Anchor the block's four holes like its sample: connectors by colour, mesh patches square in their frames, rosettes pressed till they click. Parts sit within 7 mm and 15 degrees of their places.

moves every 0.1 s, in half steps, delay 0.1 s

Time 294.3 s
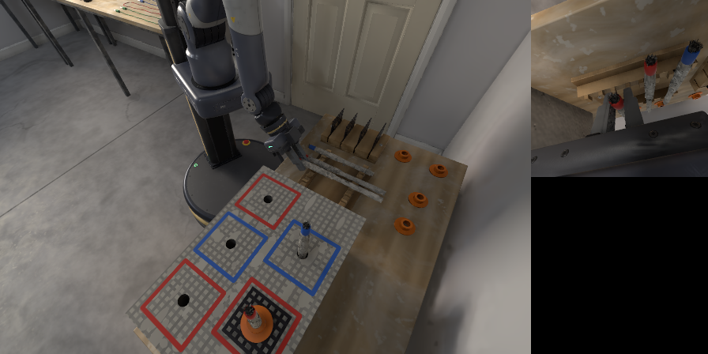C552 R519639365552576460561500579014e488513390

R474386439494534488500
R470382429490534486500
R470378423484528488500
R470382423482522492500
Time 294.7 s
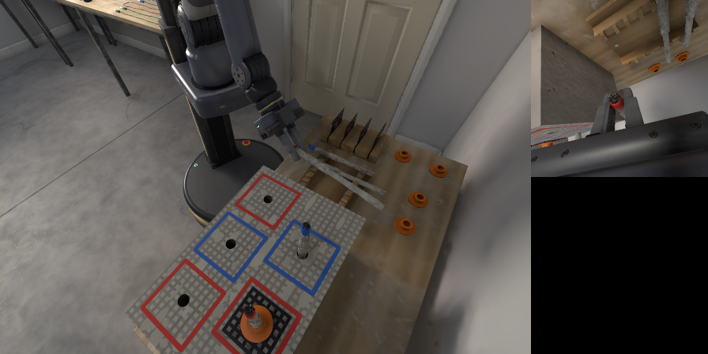C552 R513614351546568443579497561014e475495406

R466386421486524492500
R462396423494530490500
R456408421508542484500
R454424423521552475500
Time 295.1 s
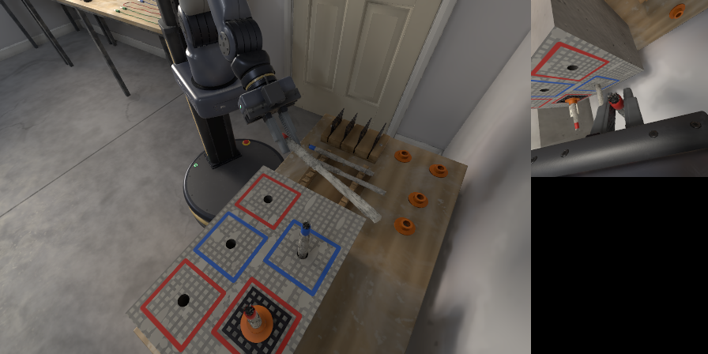C552 R505590334536561430590495543014e464487419

R456440429529554465500
R460450437531554459500
R462456443529554455500
R463458445529554451500
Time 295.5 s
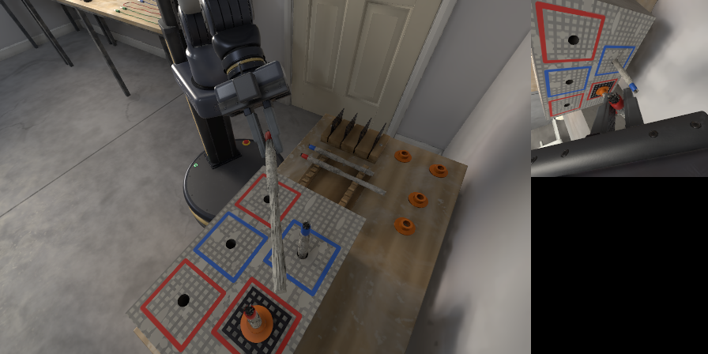C552 R496577319525569432594465499014e460485422

R465462447527552449500
R467462447525550449500
R469462447527550447500
R469464449527548447500
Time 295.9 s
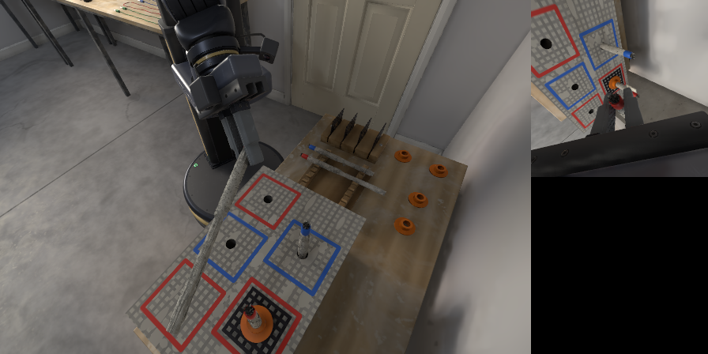C552 R489569307526573437564438455014e458487418

R467464447529548445500
R465460447530546443500
R463460447533542445500
R461460445535540445500
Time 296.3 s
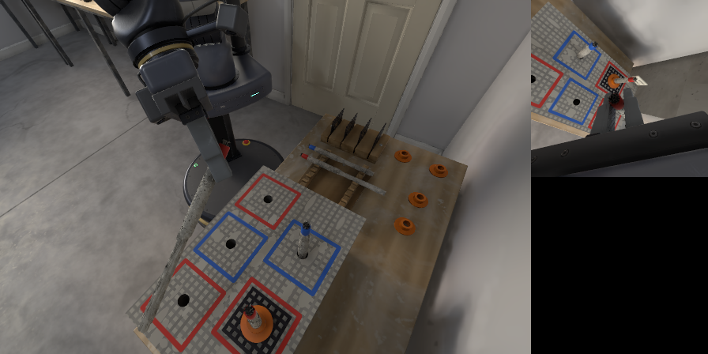C552 R481561295536574443514435425014e454490409

R456458443537540445500
R450456439539540445500
R442456438541538447500
R438460436543538449500
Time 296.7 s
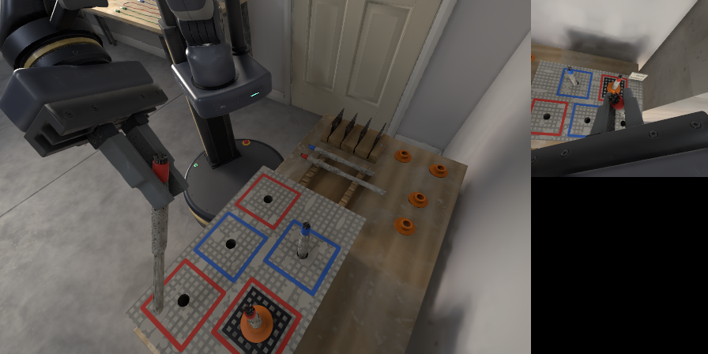C552 R471552282551571451466465413014e448498396

R445476445535532457500
R457500459523524469500
R473518477512514482500
R492528492504504494500
